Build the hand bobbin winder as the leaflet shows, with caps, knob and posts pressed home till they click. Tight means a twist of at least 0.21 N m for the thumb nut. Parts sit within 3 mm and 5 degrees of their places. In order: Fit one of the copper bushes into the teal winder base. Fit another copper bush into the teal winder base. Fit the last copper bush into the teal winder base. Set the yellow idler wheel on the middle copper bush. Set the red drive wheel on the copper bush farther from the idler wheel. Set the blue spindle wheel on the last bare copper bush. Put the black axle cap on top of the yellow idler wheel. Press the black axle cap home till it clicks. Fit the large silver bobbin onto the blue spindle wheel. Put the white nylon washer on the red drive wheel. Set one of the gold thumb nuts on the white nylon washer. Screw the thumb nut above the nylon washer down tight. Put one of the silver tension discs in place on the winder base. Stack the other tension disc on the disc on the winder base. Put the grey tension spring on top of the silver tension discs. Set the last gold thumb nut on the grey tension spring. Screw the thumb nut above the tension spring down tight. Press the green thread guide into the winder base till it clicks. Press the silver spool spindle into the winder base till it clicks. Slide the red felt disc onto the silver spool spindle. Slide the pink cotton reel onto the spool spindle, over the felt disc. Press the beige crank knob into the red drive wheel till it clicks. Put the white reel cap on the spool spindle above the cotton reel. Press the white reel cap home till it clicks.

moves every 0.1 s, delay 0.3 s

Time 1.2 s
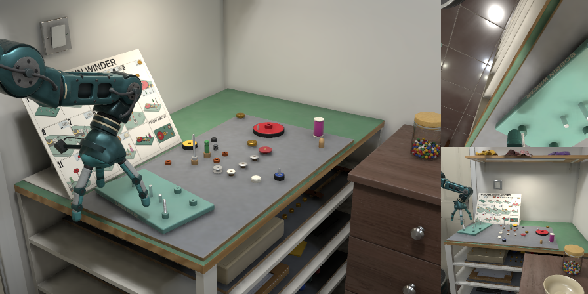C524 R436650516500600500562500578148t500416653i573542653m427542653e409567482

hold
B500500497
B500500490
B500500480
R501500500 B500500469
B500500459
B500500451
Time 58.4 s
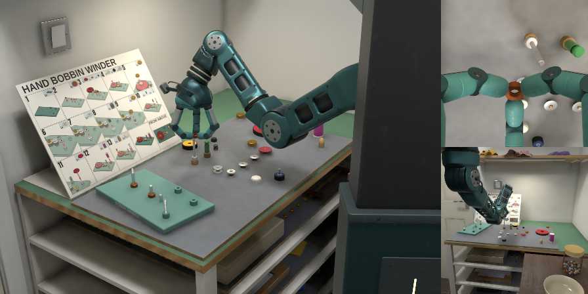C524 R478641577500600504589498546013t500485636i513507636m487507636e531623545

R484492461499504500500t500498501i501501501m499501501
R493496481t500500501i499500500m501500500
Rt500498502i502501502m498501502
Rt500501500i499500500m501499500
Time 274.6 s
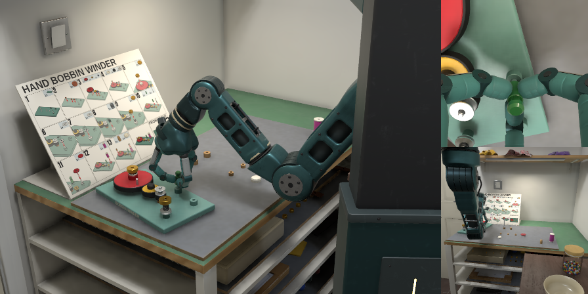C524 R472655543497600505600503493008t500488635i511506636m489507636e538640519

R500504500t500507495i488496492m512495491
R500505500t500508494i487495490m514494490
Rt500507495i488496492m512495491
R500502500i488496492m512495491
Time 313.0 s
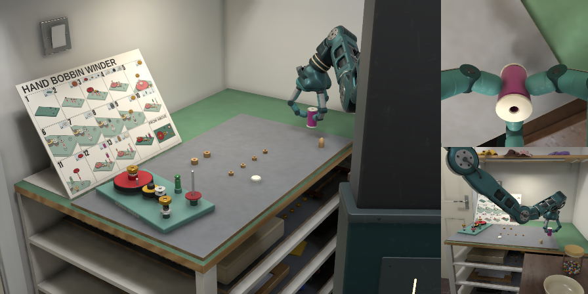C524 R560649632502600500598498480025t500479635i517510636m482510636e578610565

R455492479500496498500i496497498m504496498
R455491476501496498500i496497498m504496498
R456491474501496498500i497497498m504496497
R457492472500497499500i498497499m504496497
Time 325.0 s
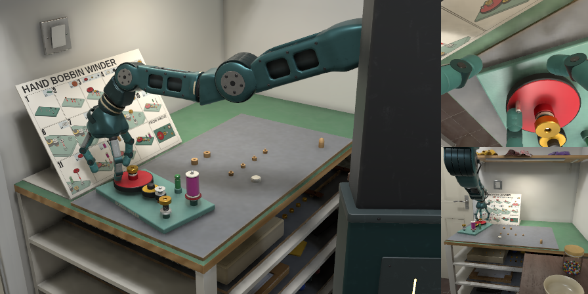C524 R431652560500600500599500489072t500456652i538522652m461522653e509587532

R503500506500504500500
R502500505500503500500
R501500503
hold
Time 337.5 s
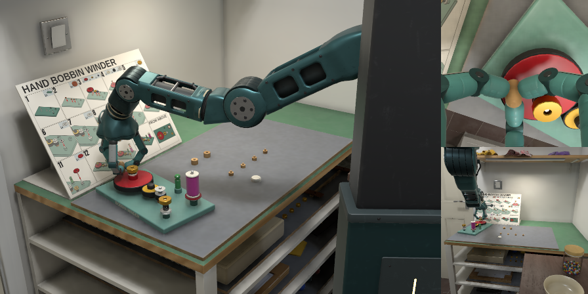C524 R437653557501600499579499438011t500486635i511506636m488507635e513599525

Ri495495496m505494495
Ri495495496m505494495
Ri495495496m505494495
Rt500510493i488491490m512491490
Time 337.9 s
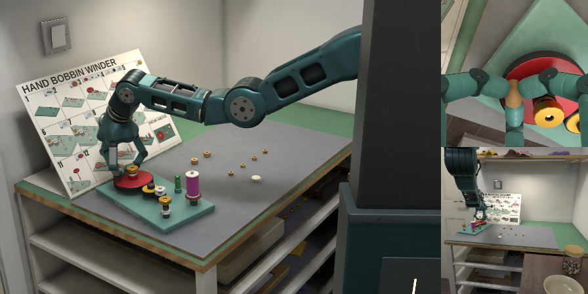C524 R437655557501600499579499438011t500486635i511506636m488507635e513599525

Rt500516487i480486481m520486480
R500501501t500519484i477485476m523485476
R500504501i477485476m523484475
R500506500i477485476m523484475
R500509500i477485476m523484476
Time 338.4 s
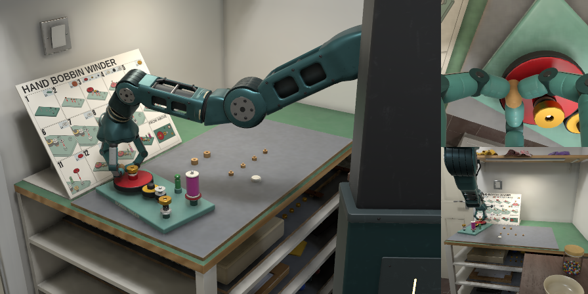C524 R437655557501600499579499438010t500486635i511506635m488507635e513599525

R500511500i477484476m523484476
R500513501500500499500i477484476m523484476
R500515501i477484476m523484476
Ri475486475
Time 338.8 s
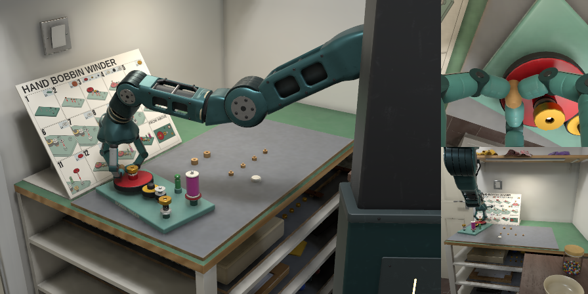C524 R437655557500600500579500438011t500486635i511506635m488507635e512599525

hold
hold
R500509501
R500505501
R500501501
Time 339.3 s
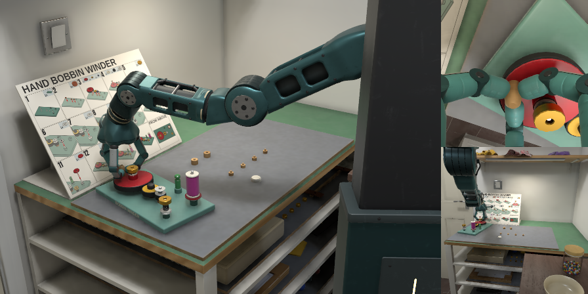C524 R437656557500600500579500438011t500486635i511506635m488507634e512598525

R500497500
R500497500
hold
hold
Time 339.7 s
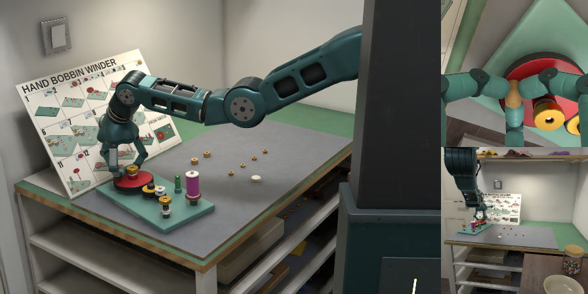C524 R437655557502600500579498438010t500486635i511506635m488507635e513599525

hold
hold
R499498501
hold
hold
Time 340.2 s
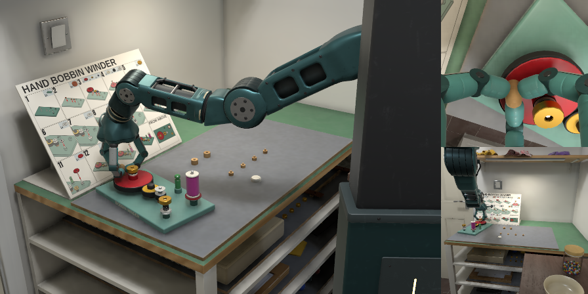C524 R437655557501600500579499438010t500486635i511506636m488507635e513599525

R501499502500506500500t500518485i476486475m523487477
R502499504500511500500t500514489i480488481m520489482
R502499504500513500500t500511492i484491486m516491487
R502499504500513500500t500509494i487492489m513493490
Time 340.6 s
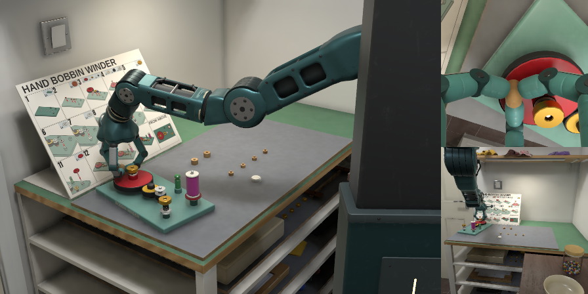C524 R437655557502600499576498435010t500486635i511506636m488507635e512599525

R501499503500508500500t500507495i488493491m511494492
Rt500506496i490494492m510494493
Ri491495492m509495493
Rt500505497i492495493m508495494
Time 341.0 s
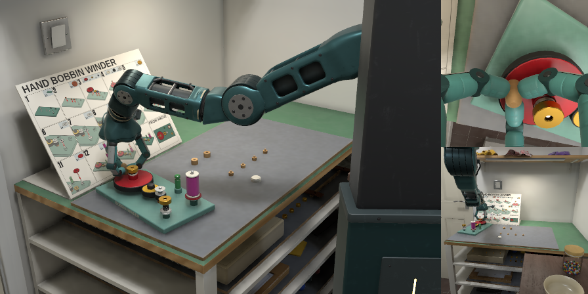C524 R438655558502600499565498424010t500486635i511506636m488507635e512598524

Rt500504498i494496495m506497496
Rt500501499i498499499m502499499
Rt500499500i500500501m499500500
Ri501501500
R500500500t500498500i501501500m499501500
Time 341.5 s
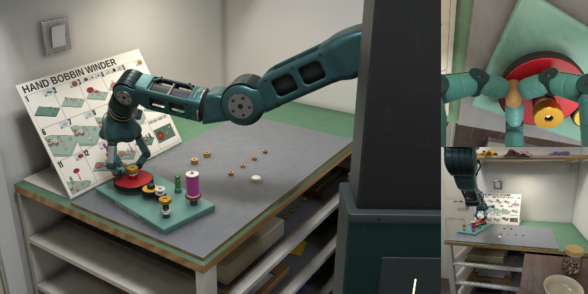C524 R438655558502600499565498424011t500486636i511506636m488507635e511597524

R500500500t500497499i502501499m498501499
Rt500494500i506503500m495503500
Rt500491500i510506499m490506500
Rt500492501i509505500m492504501
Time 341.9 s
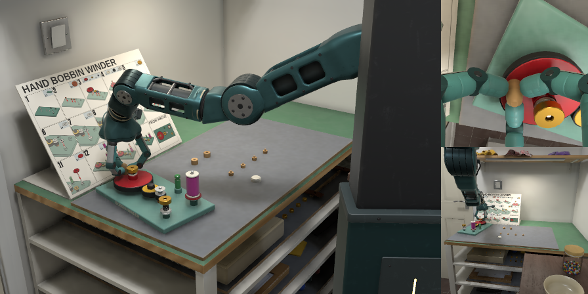C524 R438655559501600499565498424015t500483636i513508636m486508636e511597524

hold
hold
hold
hold
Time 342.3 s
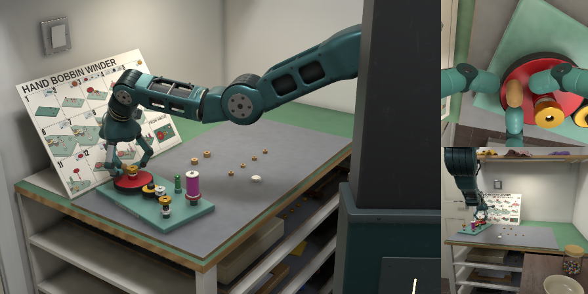C524 R438655559501600499565498424035t500474636i522513636m478513636e511597524

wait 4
R500499500
R500497500
R500488500
R502478501500501500500
R510473506501502500500
R521476511501504500500
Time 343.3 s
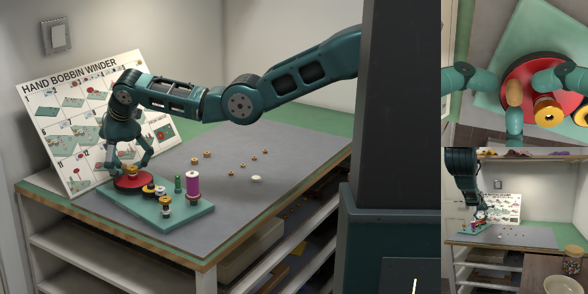C524 R438654558501600499565498424036t500474636i523513636m477513636e511597524

R533491516500507500500
R541506519500508500500
R545513518501509499500
R547512515501509499500
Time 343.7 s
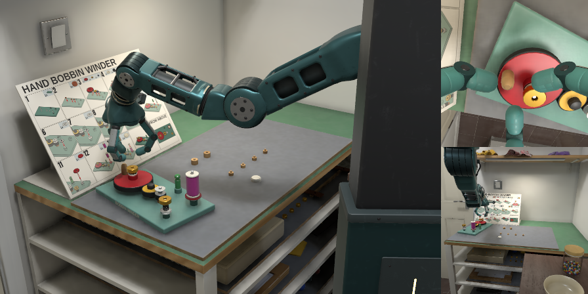C524 R444643562501600500561500421036t500474636i523513636m477513636e516603526

R548511511500508499500
R549510507500508499500
R550508504500508500500
R551506502500508500500
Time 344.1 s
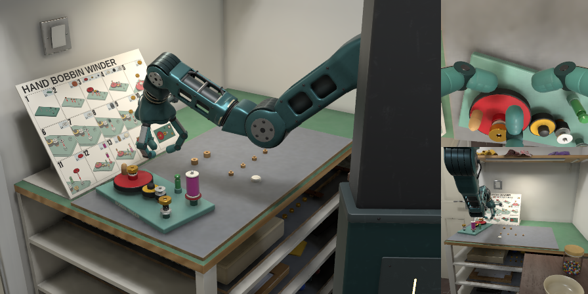C524 R464648569501600501550500413036t500474636i523513636m477513636e529616527

R551505499500509499500
R550504496500508499500
R549502493500508500500
R549501491500508500500
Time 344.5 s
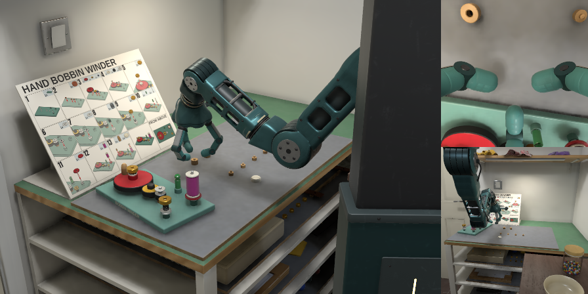C524 R486651571500600501539501408036t500474636i523513636m477513636e544627524

R548504489499508500500
R544509488499507500500
R531517490
R516523494500502499500
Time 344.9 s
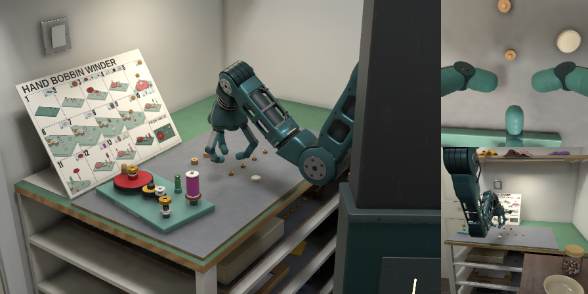C524 R507652567500600501528501404036t500474636i523513636m477513636e558634518

R506517498
hold
hold
hold
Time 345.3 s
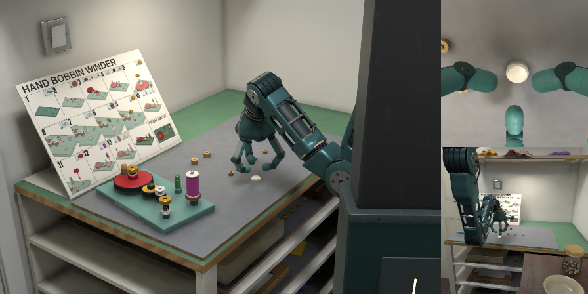C524 R519660564500600500522500402036t500474636i523513636m477513636e567637512

R500508499
R500516499
R500514499500501500500
R500508500
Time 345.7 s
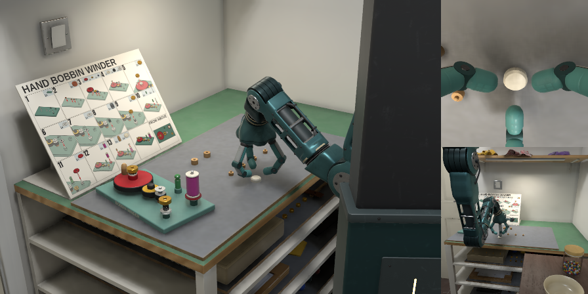C524 R519660564500600500522500402036t500474636i523513636m477513636e567637512

hold
R500501500
hold
hold
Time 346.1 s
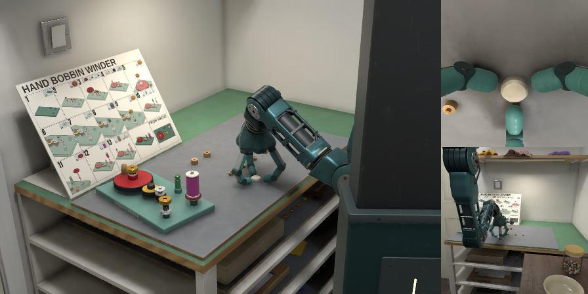C524 R519666564500600500521500402036t500474636i523513636m477513636e569637510

hold
hold
R501501500
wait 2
Rt500504500i498499500m502499500
Rt500506500i493496500m504498500
Ri492495500
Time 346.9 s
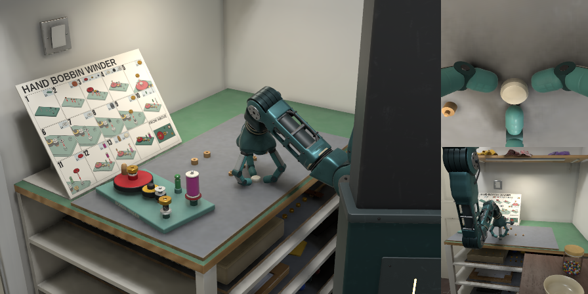C524 R519666564500600500521500402036t500474636i523513636m477513636e570637510

Rt500504500i496498500m504498500
Ri496498500m504498500
Rt500502500m504498500
Rt500498500i499500500m500500501
Rt500501499i497498498m503498498
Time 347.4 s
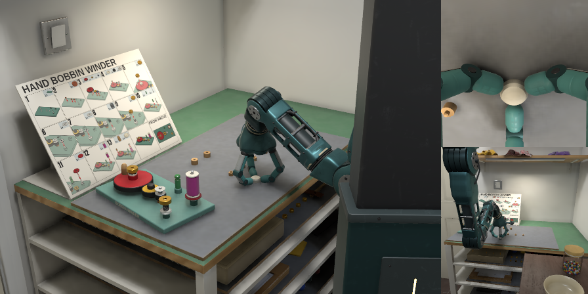C524 R519666564500600500521500402024t500480636i517510636m481511636e570637510

Rt500504497i494496496m506497496
Rt500506496i492495494m508495494
Rt500505497m507496495
Rt500505497i492495495m508495495
Rt500505498m508495496
hold
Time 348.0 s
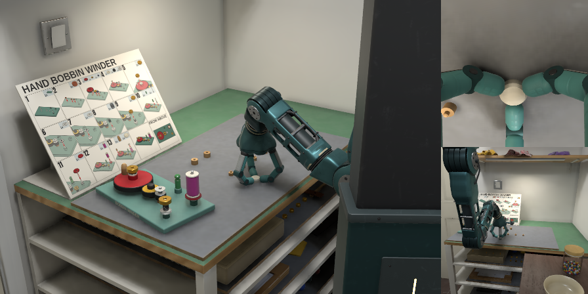C524 R519666564500600500521500402020t500481635i515509635m483510635e570637510

hold
R498487499500499500500
R496474498500498500500
R487465494500495500500
R478464489499492500500
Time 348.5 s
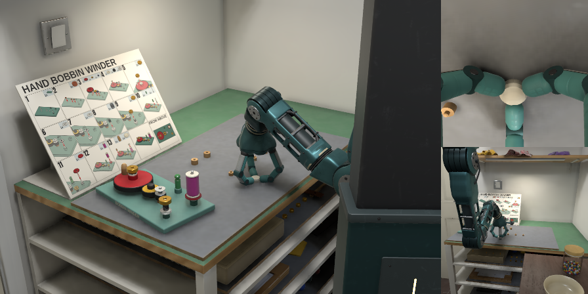C524 R519664563500600500522500402020t500481635i515509636m483510636e569637510

R469469482499489500500
R464477477500486500500
R463482473500485500500
R464483470499485500500
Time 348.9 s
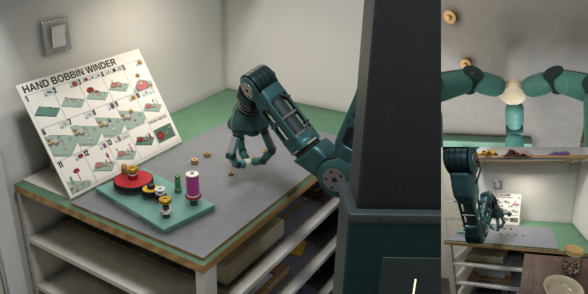C524 R510650559500600500533500405020t500481635i515509636m483510636e559635515

R466483468499485500500
R468483467500486500500
R471483465500486500500
R474484464499486501500
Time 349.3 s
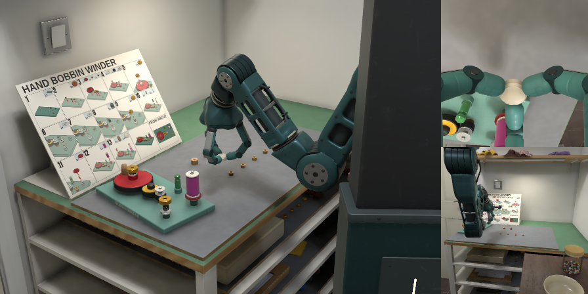C524 R496643548500600500551500414020t500481635i515509636m483510636e550632515

R480493470499488501500
R487503479500492500500
R494505489500496500500
R498502497
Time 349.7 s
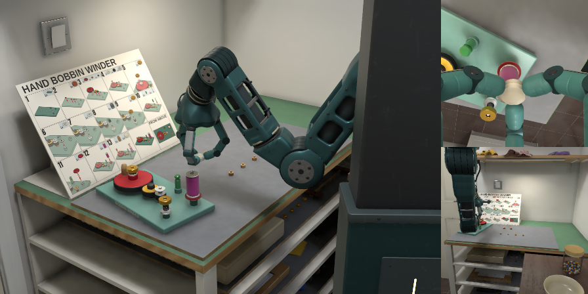C524 R483636531500600500569500428020t500481635i515509636m483510636e539627510

hold
hold
R500500500499500501500
R500502501498500501500
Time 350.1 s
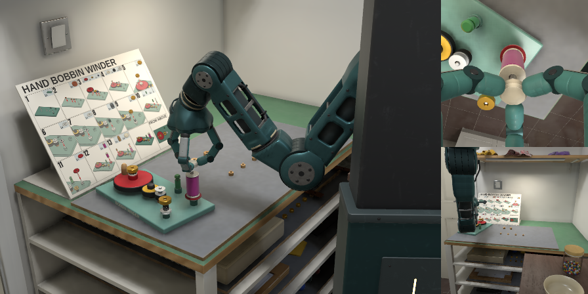C524 R482637528500600500572500430020t500481635i515509636m483510636e539627508

R500505502497500501500
R501506501498500501500
R501506501
R500505500
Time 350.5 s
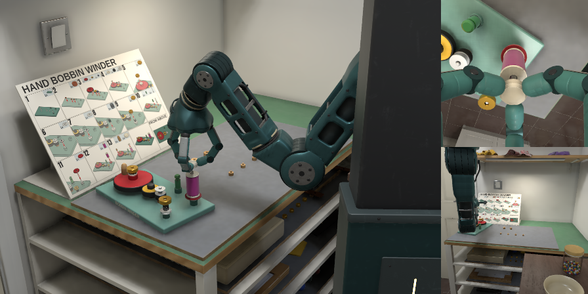C524 R481638529499600498572500430020t500481635i515509636m483510636e539628509

R500505500
R500505499
R500505500
R500503500
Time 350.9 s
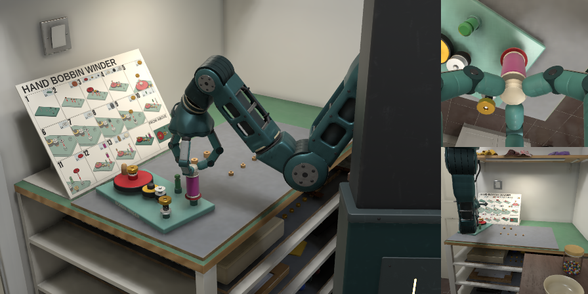C524 R482641529498600497572499430020t500481635i515509636m483510636e542629509

R500501500
hold
hold
Rt500503498i494497496m506497496
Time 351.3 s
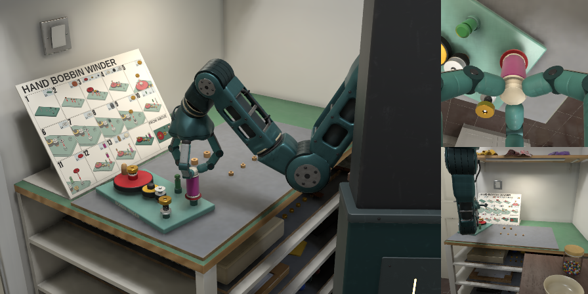C524 R482642529498600497572499430020t500481635i515509636m483510636e543629509

Rt500501499i498499499m502499499
Rt500499500i501500500m499500500
Rt500499500i501501500m499501500
Rt500498500i502501500m498501500
Rt500497500i502501500m498501500
Rt500495500i506503500m496502500
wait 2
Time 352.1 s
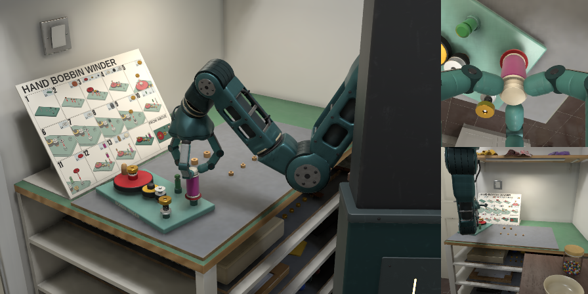C524 R482642529498600497572499430024t500479636i517510636m482511636e543629509

Rt500499501
Rt500500501
Ri500500501
hold
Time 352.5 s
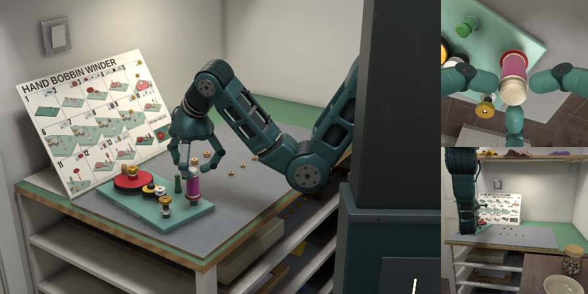C524 R482642529498600497572499430034t500474636i522513636m478513636e543629509

hold
R500498500
R500493500
R500490500
R500493500
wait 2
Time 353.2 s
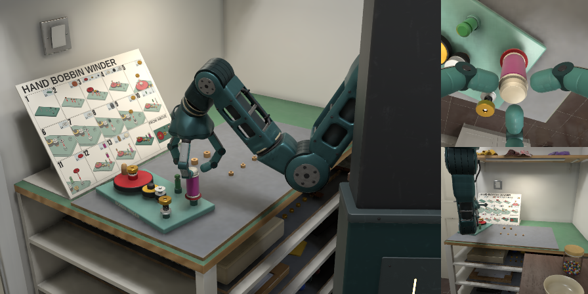C524 R481640529498600497572499430034t500475637i522513637m478513636e541628509

Rt500501500i499499500
Rt500506500i494497500m505497500
R499500500t500511500i491495500m509495500
Rt500505497i493496495m507496496
Rt500499500i498499499m501500500
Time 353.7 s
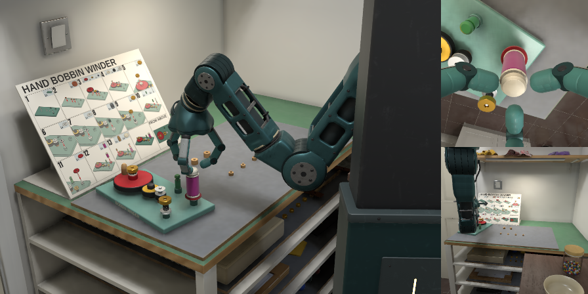C524 R482639529498600497572499430032t500476637i521512637m479512636e541628509

Rt500502500i497499500m503498500
Rt500502501m502499502
Rt500504500
Rt500504497i494496496m506496496
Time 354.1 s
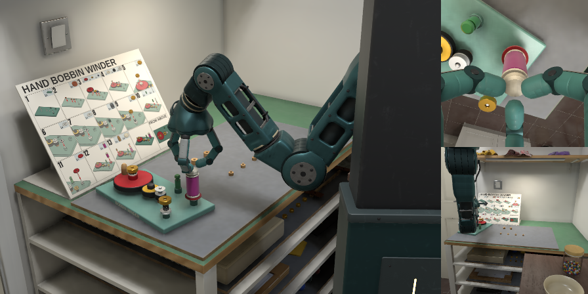C524 R481639529498600497572499430019t500481636i515508635m484509635e540628509

R500503500t500512492i484491487m516491487
R500507500t500501500i498499499m502499499
R501508500t500505498i494496496m507496496
R501507500t500495505i506503504m495503504
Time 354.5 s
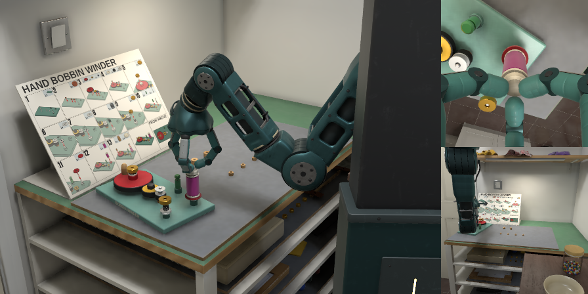C524 R481639529498600497572499430009t500486635i510506635m489506634e540628509

R500510500t500495505i507504505m494503505
R500511500i508505506m493504506
R500511500i509505507m493504507
Ri510506508m492505507
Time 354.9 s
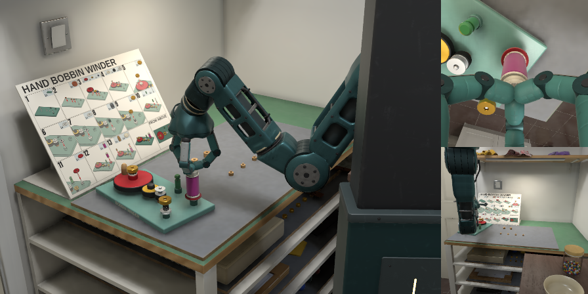C524 R481641529498600498572500430001t500491631i507504632m492505632e542629509

Ri511506509m491505508
Ri512507509m490506509
Rt500495505i512507510m489506510
Rt500492505i514508510m487508509
R501508500t500486506i519511510m481511510
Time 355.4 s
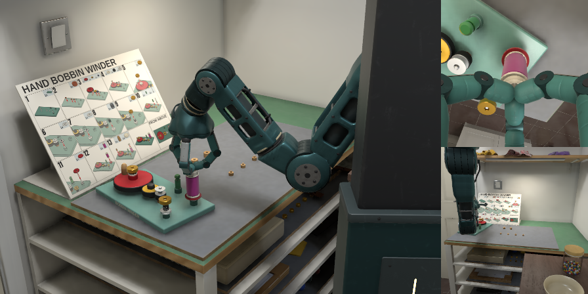C524 R481641529497600498572501430002t500490632i508505632m492505632e542629509

R501503500t500485506i520512510m480512510
R500499500t500488504i518511508m482511508
R500495500t500499500i500500499m486508507
R500495499t500504498i491495495m498501501
